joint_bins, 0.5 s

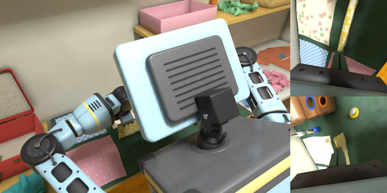R joints 146 25 -107 105 -92 74 -10, 550 -79 129, 35 1 -94, -94 1 -35, 2. L joints 132 31 -91 107 80 -87 -14, 549 106 128, 34 0 -94, -94 0 -34, 2. Torso joints 318. Base. Camera -55 255 762, 71 -32 -63, -46 -89 -7

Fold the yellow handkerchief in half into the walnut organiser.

124 130 117 164 92 123 171 0 121 135 115 166 97 135 162 0 129 128 128 128
